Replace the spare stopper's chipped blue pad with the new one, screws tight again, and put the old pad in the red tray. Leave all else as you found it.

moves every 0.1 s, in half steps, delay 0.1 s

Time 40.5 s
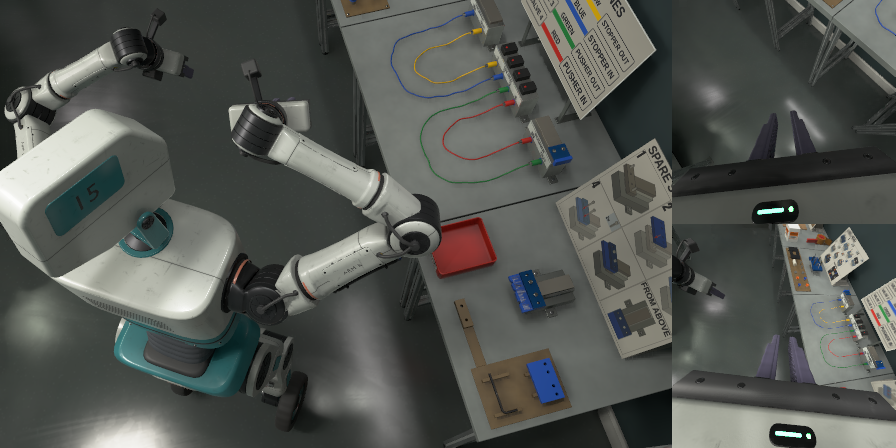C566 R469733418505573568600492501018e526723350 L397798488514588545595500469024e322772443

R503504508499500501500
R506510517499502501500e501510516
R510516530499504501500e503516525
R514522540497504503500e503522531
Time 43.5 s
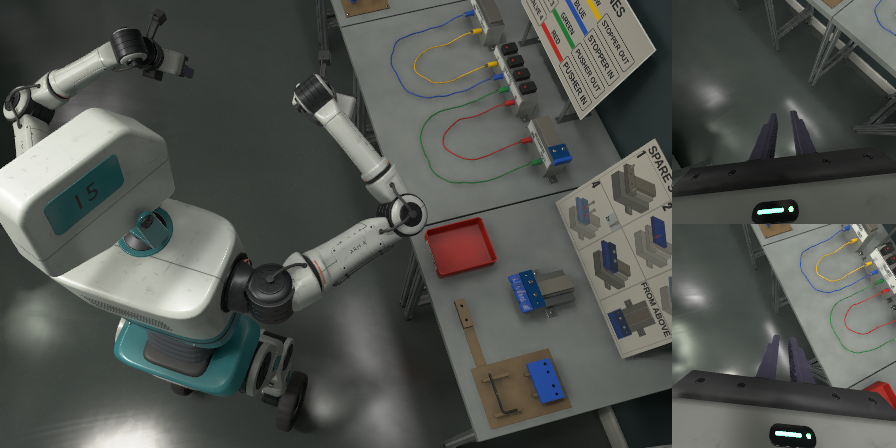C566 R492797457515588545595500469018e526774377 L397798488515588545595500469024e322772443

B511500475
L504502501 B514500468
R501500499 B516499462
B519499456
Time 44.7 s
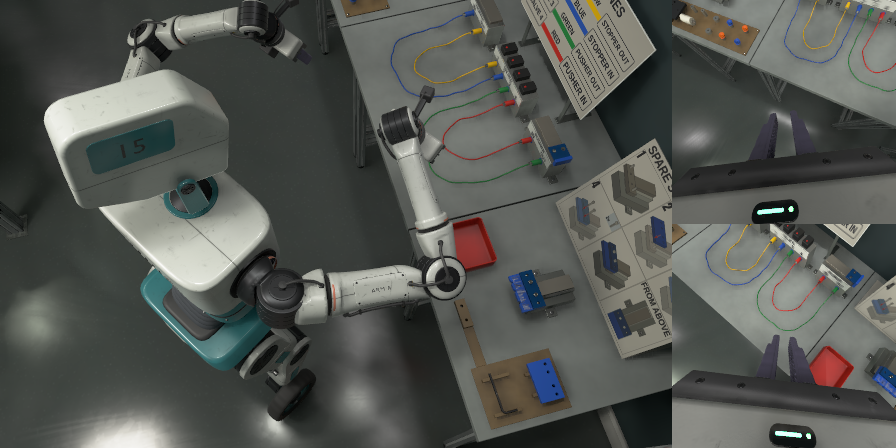C566 R548797429533588534573500431018e544775343 L476798498533588534572500431024e389772491

B534497420
R500500500500502500500 B535497419
B535498419
B534498419
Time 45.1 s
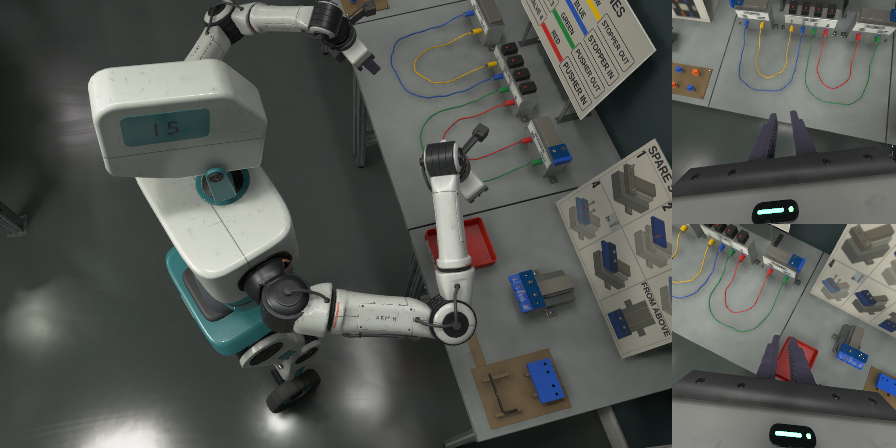C566 R572797404540588525553500415018e547774321 L519798489540588525553500415024e433772503

B534497420
B533497421
B532498424
B531498427
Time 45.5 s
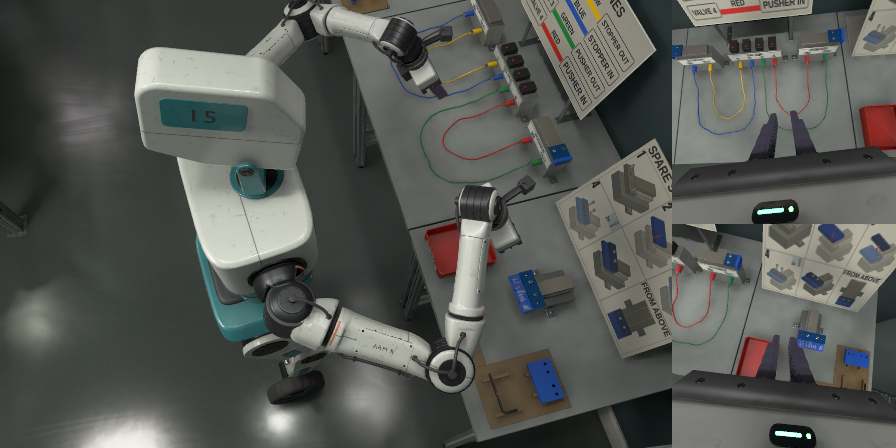C566 R589797373545588514530500405018e544774300 L559798469545588514530500405024e479772504

B530498430
B528498434
B526499439
B524499444
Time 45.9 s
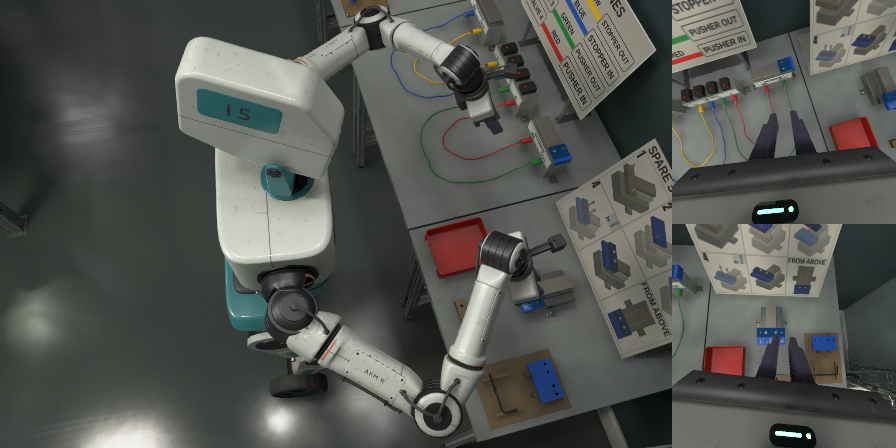C566 R598797344547588504508500400018e538774282 L589798443547588504509500400024e519772496

B522499450
L499500501 B519499456
R500500500 B516499461
B513500468
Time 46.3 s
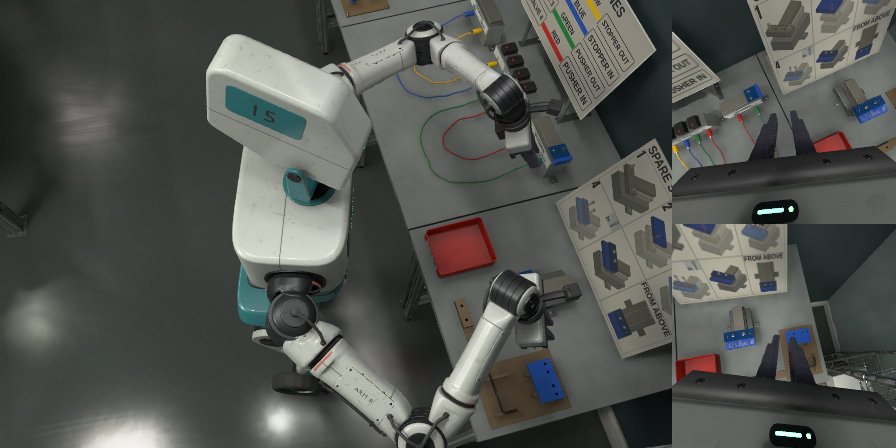C566 R600797322547588496492500400018e530774270 L607798421547588497493500400024e546772484

R500500503 B511500475
L500500503 B508500482
R501500501500498500500 L500500503 B504500489
L499498501
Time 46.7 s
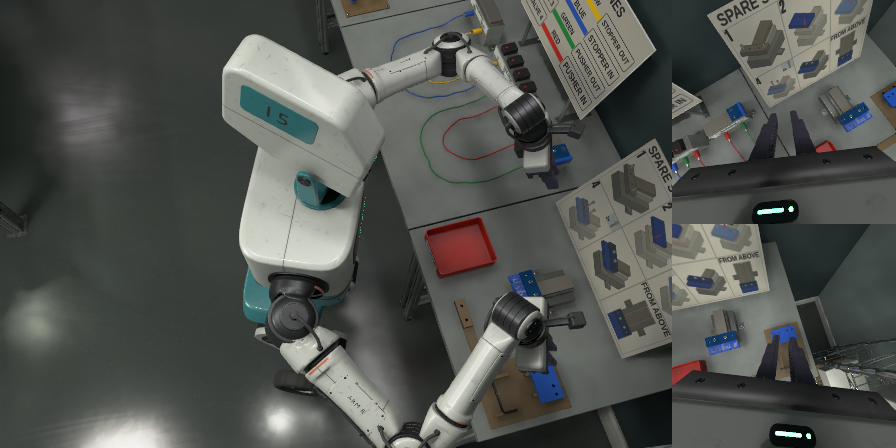C566 R599798310547588492484500401018e526775265 L615798409546588493485500401024e559772477

R499498501
hold
hold
hold
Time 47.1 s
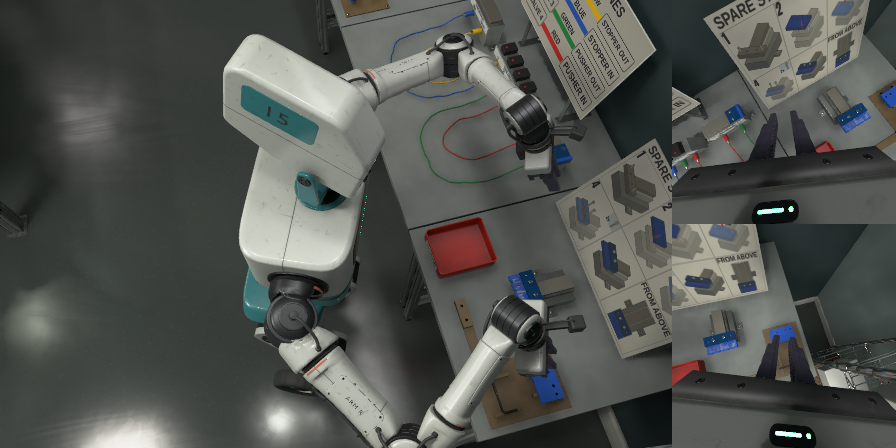C566 R599797310547588493484500401018e526774264 L615797408546588492484500401024e560772476

hold
R497504500500502500500
R486524497506518500500e487498487
R470548493513536501500e479508482
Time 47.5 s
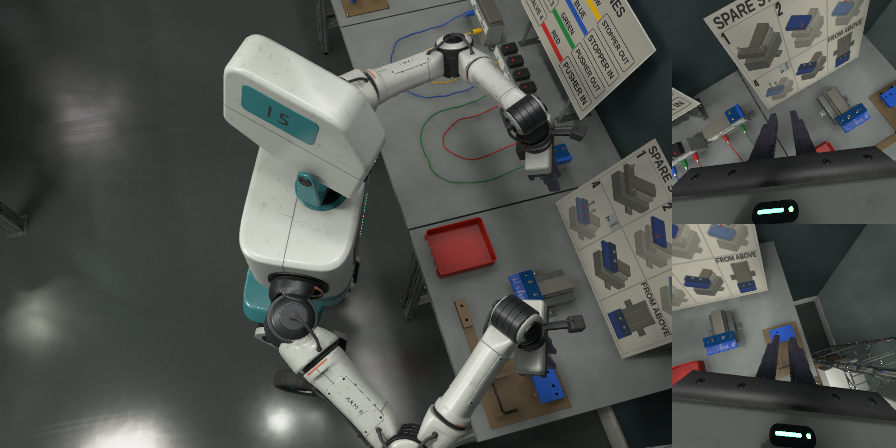C566 R598798310546588492482501402018e525775264 L615798408546588492484500401024e560772476

R456566490518550501500e472528480
R449580489521558501500
R446586489523562500500
R446586489524562501500
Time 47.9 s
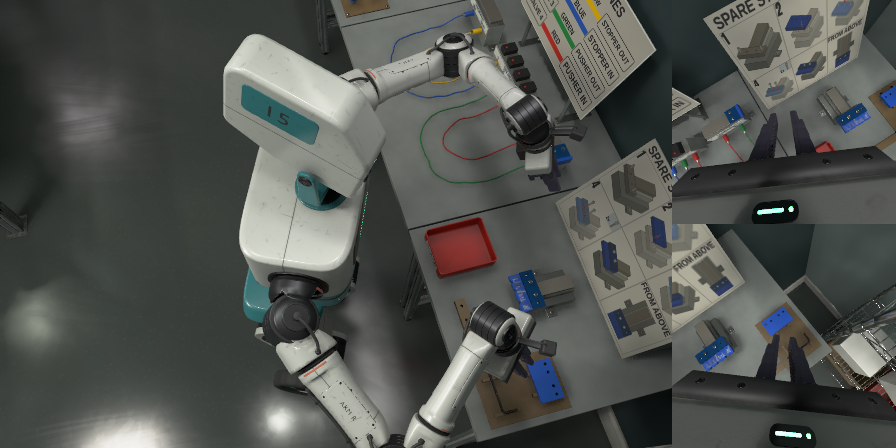C566 R589814308542590487445514418018e520780260 L615798408546588492484500401024e560771476

R455584489523562503500
R465582490521560501500
R483574492518552501500
R499560490516544501500
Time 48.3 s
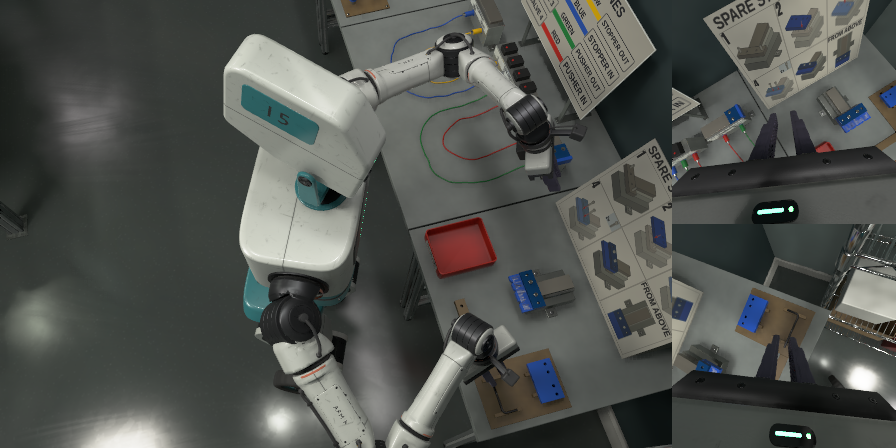C566 R579833305535592485415525454018e512790258 L615798408546588492484500401024e560771476

R506542494511530503500
R507528496507518501500
R504516499503510500500
R503506500
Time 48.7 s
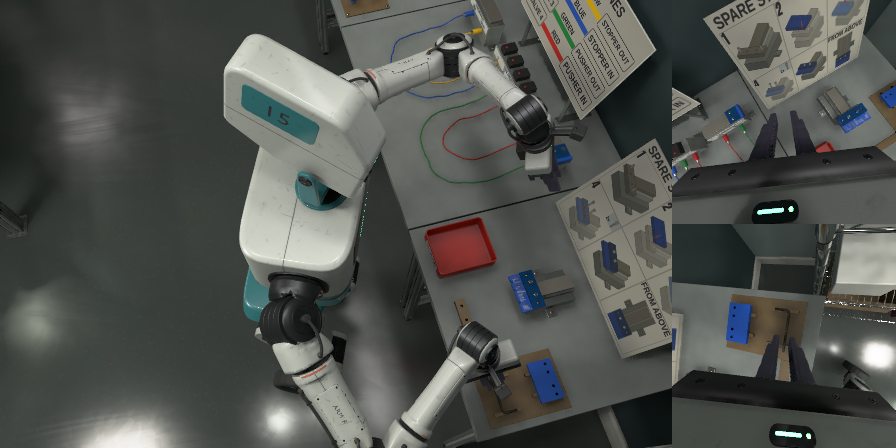C566 R580842304531594485407527475018e510795260 L615798408546588492484500401024e560771476

hold
hold
hold
R501512499
R501524499
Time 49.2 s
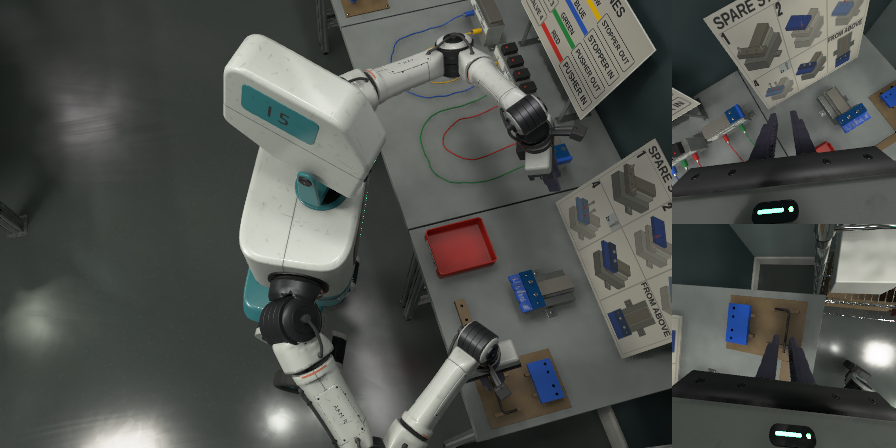C566 R581842304531594485407527476018e510796260 L615798408546588492484500401024e560771476

R503532497500498500500
R506532497
R508528497
R507522499
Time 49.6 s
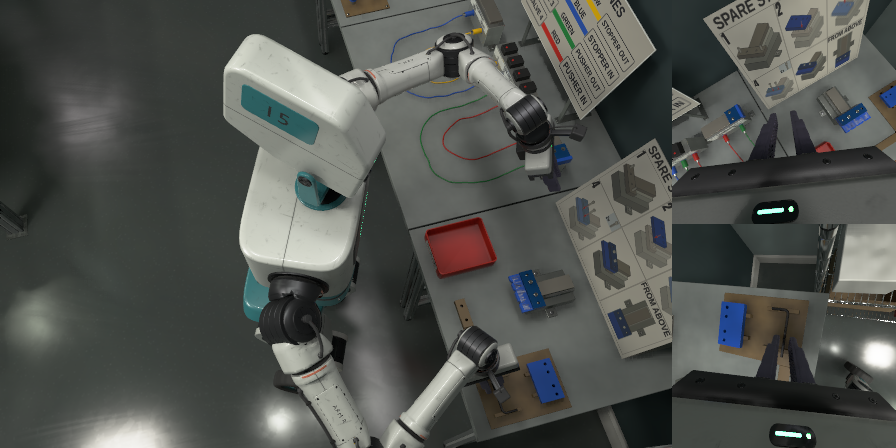C566 R582849303531594485407527475018e509798260 L615798408546588492484500401024e560771476

R504516499
R504512499
hold
hold
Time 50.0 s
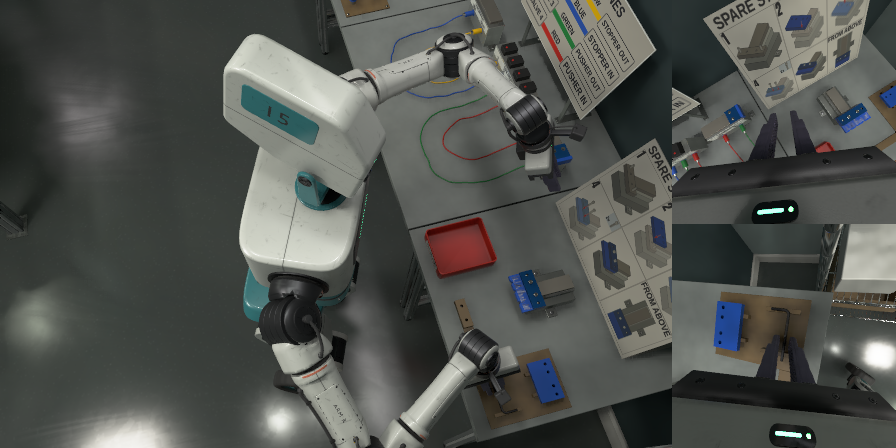C566 R583852303531594485407527475018e509799261 L615798408546588492484500401024e560771476

R500500500
hold
R500500500500500500482
hold
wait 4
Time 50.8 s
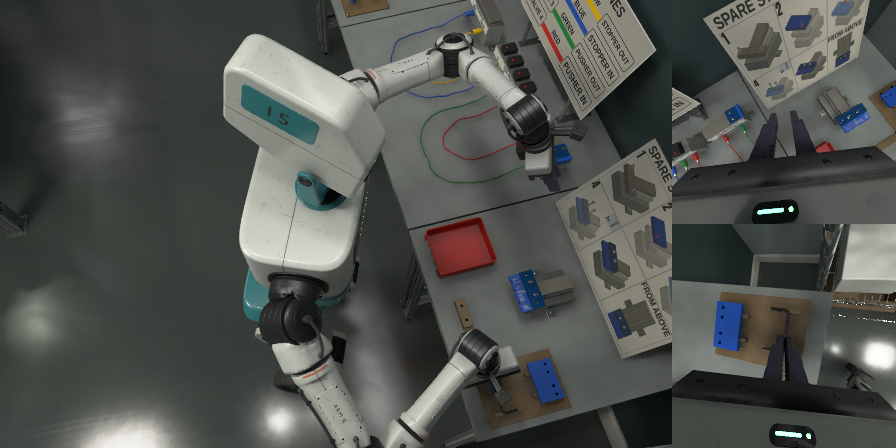C566 R583852303531594485407527475005e509799261 L615798408546588492484500401024e560771476

R500496500 L499500499
R500470500 L493502493496504501500
R500442500500496500500 L486502483490508501500
R500426514497478500500 L480502477487512501500
